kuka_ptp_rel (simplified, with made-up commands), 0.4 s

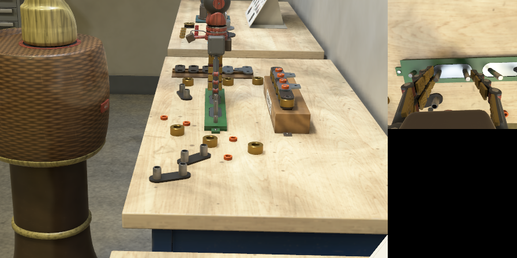R joints -21 22 36 98 1 23 7, 503 184 49, 0 1 -100, 22 -97 -1, 83. Torso joints 328. Base. Camera 891 -1743 623, -22 92 -34, 97 23 1

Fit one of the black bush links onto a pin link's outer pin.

PTP_REL {A1 -2.24, A2 -6.11, A3 -0.99, A4 4.41, A5 -0.22, A6 2.76, A7 -0.03}
GRIP(97.0)
